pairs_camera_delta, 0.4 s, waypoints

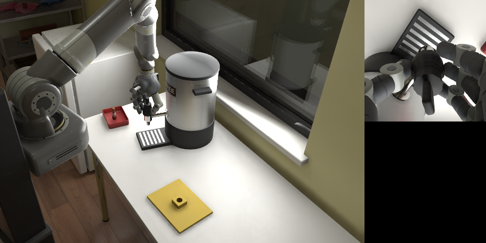R -150 -56 1666, -3 80 60, -78 -39 48, 39, tips 0 -29 175, 30 23 177, 0 34 178, -30 23 177. Camera 1163, 3 -79 -61

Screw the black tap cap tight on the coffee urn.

position x=-3 y=+0 z=+1 rotation rx=-0.3 ry=+39.4 rz=+29.2 grip=-14 thumb thumb_x=+0 thumb_y=+0 thumb_z=+0 index index_x=+0 index_y=+5 index_z=+1 middle middle_x=+0 middle_y=-6 middle_z=-1 ring ring_x=+0 ring_y=+5 ring_z=+1
